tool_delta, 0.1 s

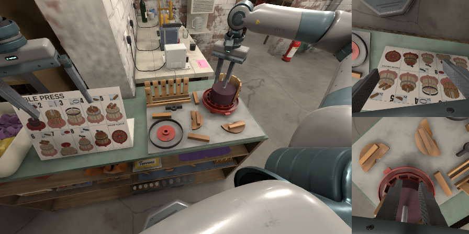R 215 374 536, 1 100 0, -81 1 59, 33. L -334 275 277, 0 100 0, -90 0 -44, 128. Base. Camera 610, 0 76 64, 100 0 0

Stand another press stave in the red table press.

R542557508499501517500 L500500500 B500500500
